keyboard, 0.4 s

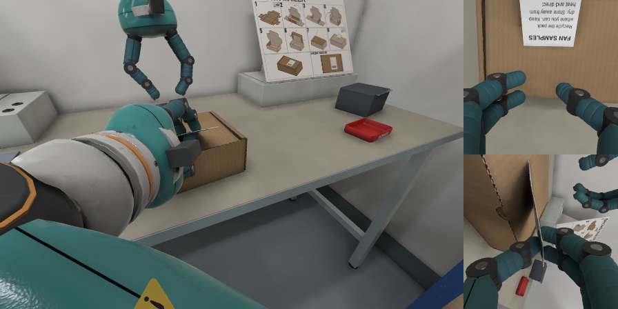R -62 129 251, 10 29 95, -17 -94 30, 0, tips 0 -7 145, 12 5 147, -12 7 146. L -122 100 381, 14 98 -16, -88 5 -48, 31, tips 0 25 145, 12 -23 147, -12 -24 146. Base. Head 0 33. Camera 251, 0 55 84, 100 0 0

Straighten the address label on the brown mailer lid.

R> a3 r15 w5 i4 j2 thumb 0 3 -3 index 0 -4 -3 middle 0 -3 -1 L> r3 z3
